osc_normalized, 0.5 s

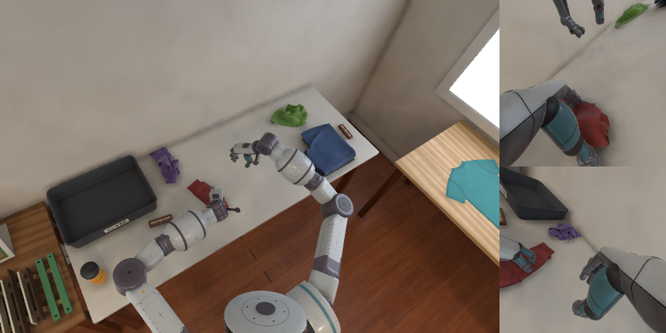R 870 -381 169, 0 0 -100, 91 43 0, 50, tips 21 23 153, 29 94 155, 6 93 154. L 779 -183 26, 7 -2 -100, -93 37 -7, 115, tips 21 10 153, 30 -126 155, 5 -126 154. Base. Camera 142 183 1546, 41 -36 -84, -55 -83 8

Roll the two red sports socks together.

[0.000, 0.000, 0.000, 0.000, 0.000, 0.000, 0.16, 0.000, 0.000, 0.000, 0.000, 0.000, 0.000, 0.000, 0.000, 0.000, -0.004, 0.003, -0.005, 0.000, 0.000, 0.000, -0.70, 0.003, -0.061, 0.007, 0.000, 0.041, 0.002, 0.000, 0.043, 0.000, 0.000, 0.000, 0.000]
